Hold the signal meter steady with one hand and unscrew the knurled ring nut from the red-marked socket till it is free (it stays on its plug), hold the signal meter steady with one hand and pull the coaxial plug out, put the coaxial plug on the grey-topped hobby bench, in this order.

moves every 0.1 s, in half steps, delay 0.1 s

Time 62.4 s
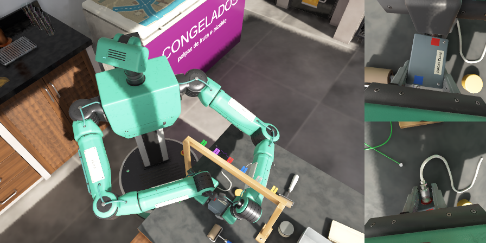C553 R508807372516597520562474574027e407759345 L522808357461586533564500577060e573769426

R503494508568500443500e419626540
R501494504554502454500
R500496502534502471473
R500498502507500493500
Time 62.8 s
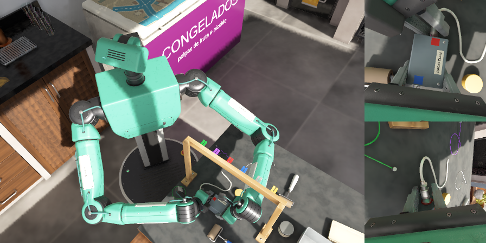C553 R509805373548565559542424550027e390782352 L521808357461586533564500577060e573769426

R498502502480500515500
R496504501455500537500
R496504499439500552500
R493504497432500559500
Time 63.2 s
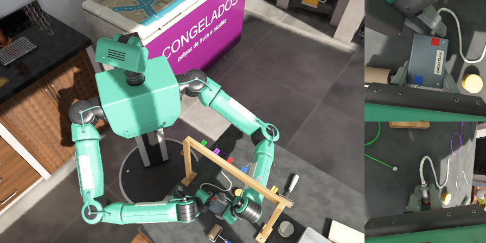C553 R509806373538580546551440562017e398770347 L521808357462586533565500576060e573769426

R493502495432500557500
R493500495446500545500
R495500497468500527510
R496498499495498505500
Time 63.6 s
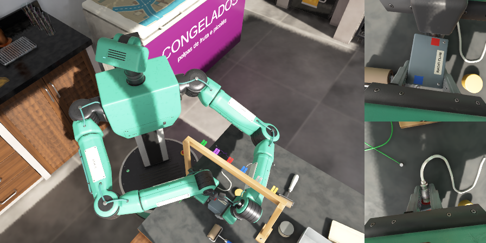C553 R508807371504600505564494576017e416752347 L522808357461586533565500576060e573769426

R498498502520498483500
R501498506545500461500
R503496510563500446500
R503494510570500441500
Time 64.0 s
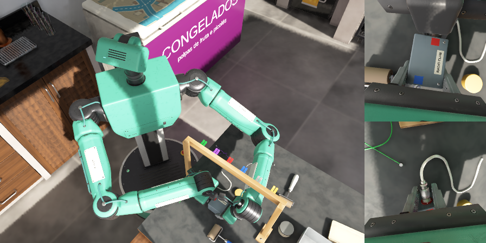C553 R508807372521594526560467573027e401764346 L522808357461586533564500576060e573769426

R503494508568500443500
R503496504554500455500
R500496502532502471473
R500496502505502493500
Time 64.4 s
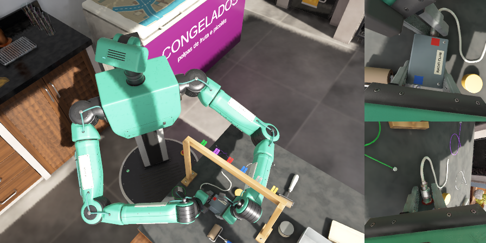C553 R509806373548565559541424549027e391781351 L522808357462586533565500576060e573769426

R498500500482500515500
R496502499457498537500
R493504497439500552500
R493504495430500559500e594388478
